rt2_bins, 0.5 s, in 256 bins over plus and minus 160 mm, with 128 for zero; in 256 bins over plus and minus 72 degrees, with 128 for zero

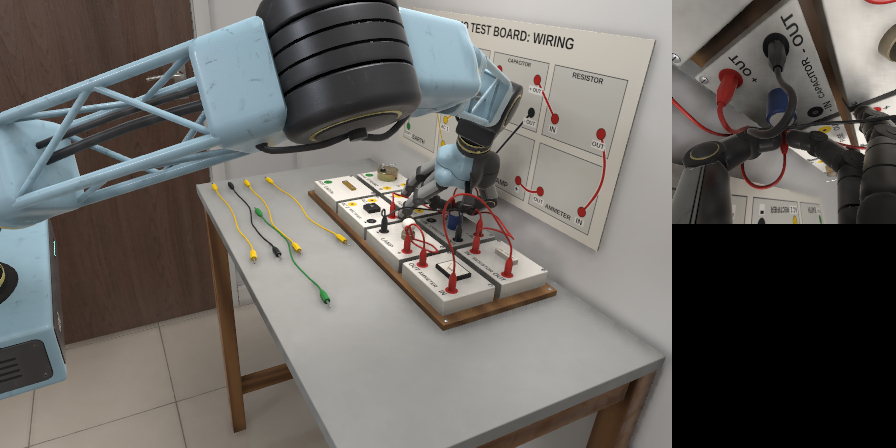R 883 62 63, 19 40 -89, -80 60 10, 3, tips 0 -14 159, 30 95 176, 0 12 162, -30 95 176. Camera 241 -652 503, 42 79 -46, 89 -46 0

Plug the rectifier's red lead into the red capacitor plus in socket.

0 128 129 126 131 133 128 255 128 133 123 128 128 128 128 121 119 128 128 128
